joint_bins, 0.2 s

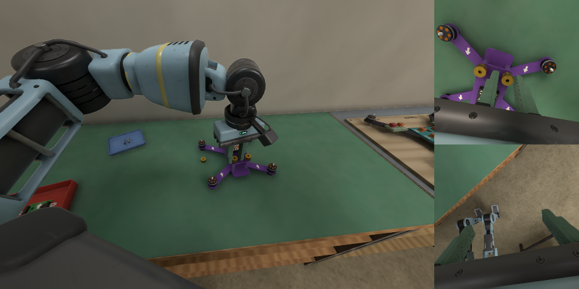R joints 26 121 29 123 127 -90 42, 366 -339 205, 0 0 -100, 0 -100 0, 110. L joints 137 24 -97 99 -76 86 113, 492 68 77, 0 -1 -100, -63 78 0, 25. Torso joints 334. Base. Head 19 44. Camera 216 27 389, 68 24 -69, 33 -95 0

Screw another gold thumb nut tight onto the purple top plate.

129 128 128 128 129 128 128 255 137 127 118 129 134 120 215 59 127 128 128 128 128 128
